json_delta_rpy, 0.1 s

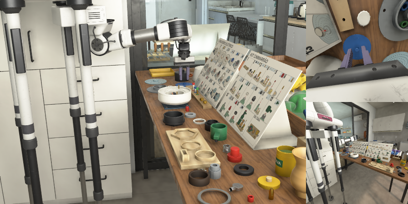R 733 85 46, 0 0 -100, -95 31 0, 28. Base. Camera -273 -1662 527, 40 87 -29, 90 -43 -3

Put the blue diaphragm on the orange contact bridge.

{"arm": {"position": {"x": 0.7, "y": 1.7, "z": -2.4}}}
